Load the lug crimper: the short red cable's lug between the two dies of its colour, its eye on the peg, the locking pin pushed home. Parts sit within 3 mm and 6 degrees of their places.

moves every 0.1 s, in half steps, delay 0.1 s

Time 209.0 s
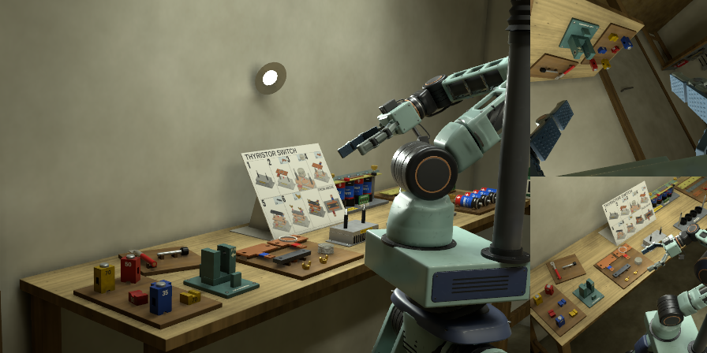C510 R551556671419553474519481404138e649499614

hold
B500499497
B501496490
B501492480
B502488470
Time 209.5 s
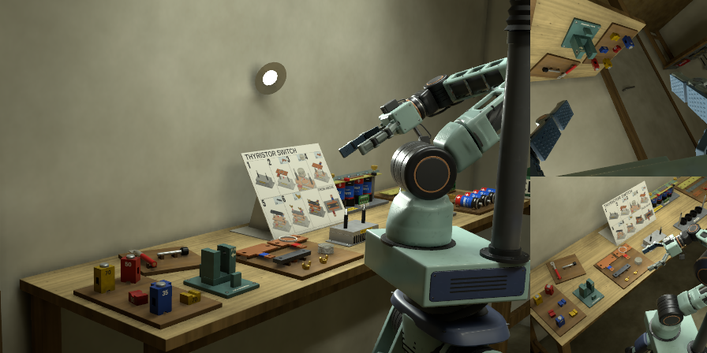C510 R552556672419553475517481403138e649499614

B502484460
B503481452
B503478444
B503475437
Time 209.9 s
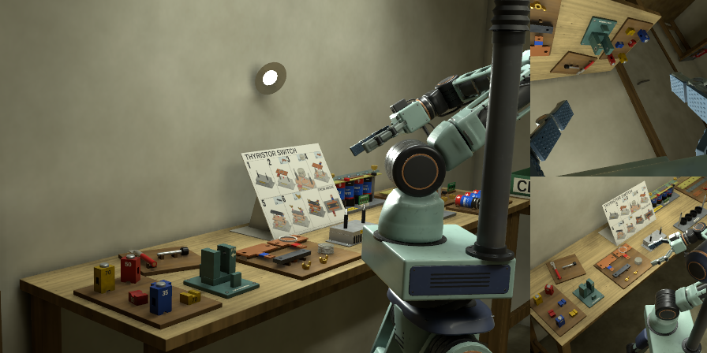C510 R559556683416553486505481402138e648499612

B503472430
B503471426
B503470423
B504468420
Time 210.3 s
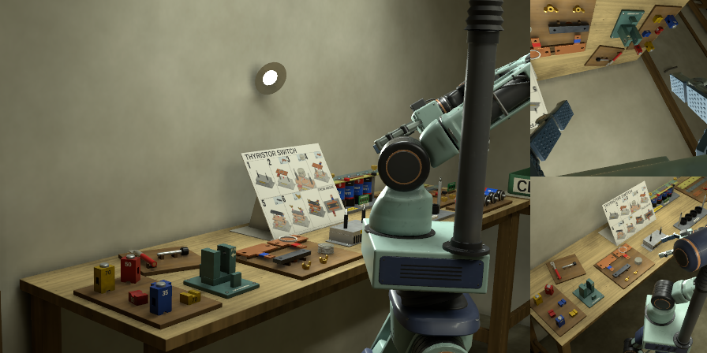C510 R576556700415553507481481404138e645499610

B504468420
B503468420
B503470423
B503471426
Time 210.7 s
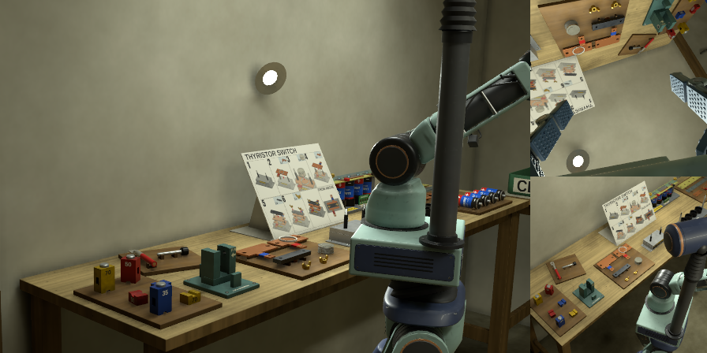C510 R596556713419553527458481411138e642499609

B503472428
B503474435
B503477441
B503480448
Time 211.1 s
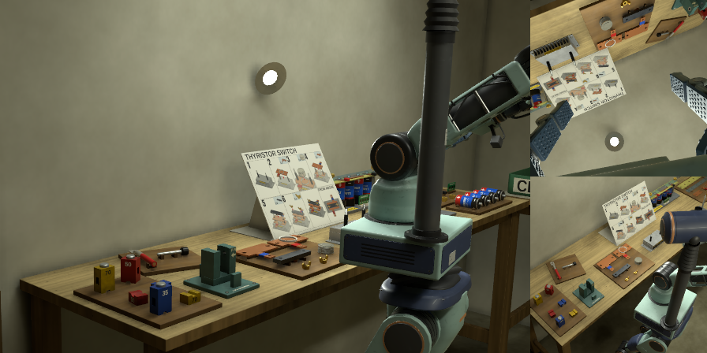C510 R615556719426553542441481421138e639499608

B503483457
B502486467
B501490475
B501495485
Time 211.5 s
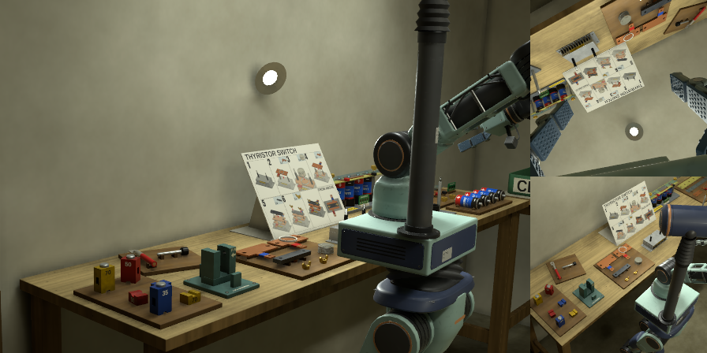C510 R626556721431553550433481428138e637499608

hold
hold
hold
hold
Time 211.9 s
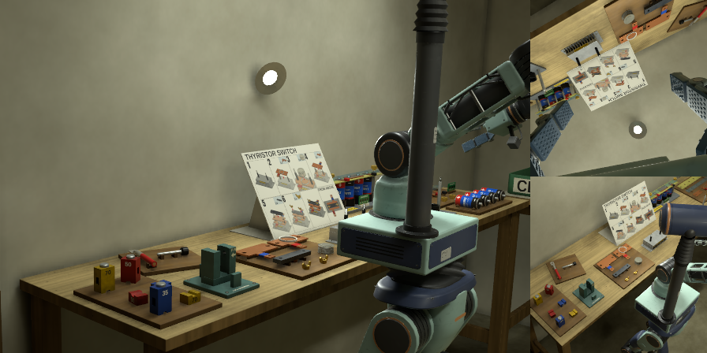C510 R626556721432553551432481429138e637499608

R491498507501496494460
R478494514501490489460
R464490525501484482460
R456488531502480476460
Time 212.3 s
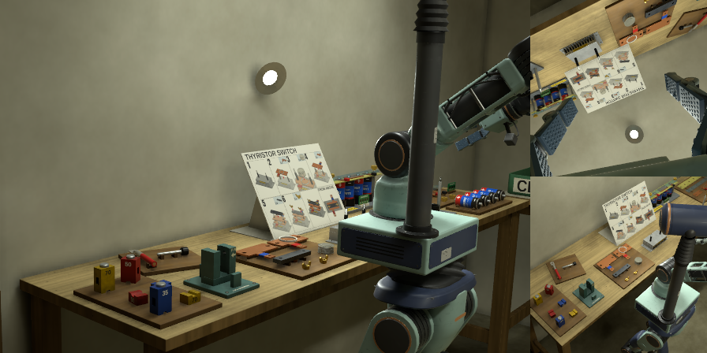C510 R623555723433557548435485425122e636497610

R448488535501476472460
R447486536502476470460e490464546
R446488534504476472460
R444488533505474474472
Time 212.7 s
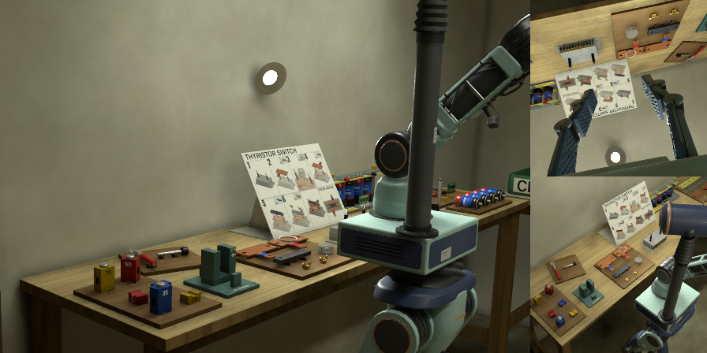C510 R611552732440572535450500414057e634487622

R440490534505474474500
R437490533505474474500
R436492529506472475500e483472546
R434494529507472477500e483474546
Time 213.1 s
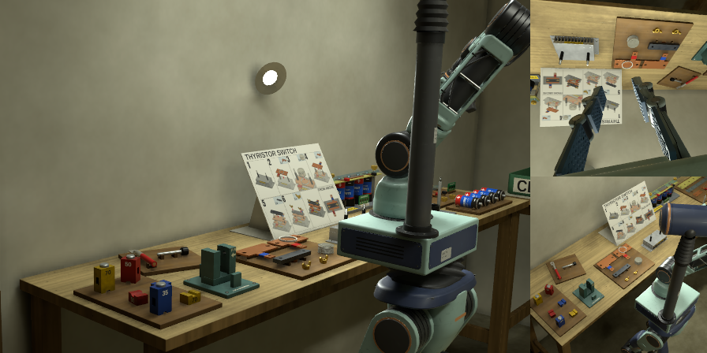C510 R599550738448581527467510406044e630481631

R432496527507472477500e475472547
R430496524506472478500e470472549
R427496521506472478500e465474547
R425498520507470477500e463476547
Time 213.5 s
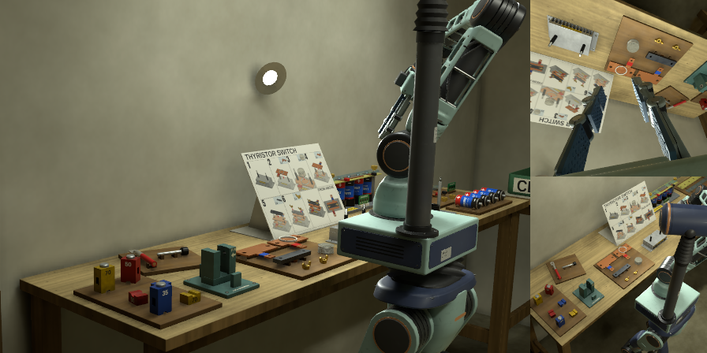C510 R582549744459589520493519402044e622473644

R421500518508470478500
R418502515507470479500
R417504511505468481500
R416506509507468482500
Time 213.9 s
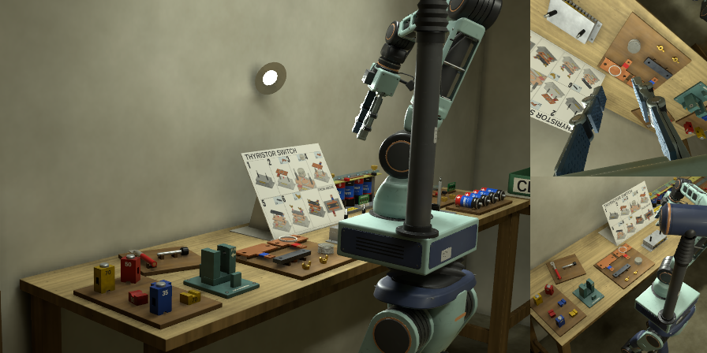C510 R564549748471594516520522405044e611468654

R412508504507468482500e443484534
R407508501507468482500e436486532
R405512498508466484500
R407514494506468485500
